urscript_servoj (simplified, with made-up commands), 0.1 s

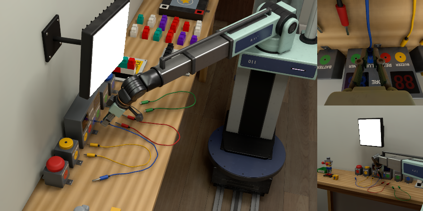R joints 40 85 170 125 -25 -67 57, 628 -598 833, 0 -51 -86, 100 0 0, 13. Torso joints 598. Base. Camera 1978 -109 2120, -75 -15 -64, -24 97 4
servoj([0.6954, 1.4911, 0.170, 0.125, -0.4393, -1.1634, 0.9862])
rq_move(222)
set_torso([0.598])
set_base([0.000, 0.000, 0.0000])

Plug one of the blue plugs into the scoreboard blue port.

servoj([0.7105, 1.4920, 0.174, 0.130, -0.4348, -1.1571, 0.9704])
rq_move(255)
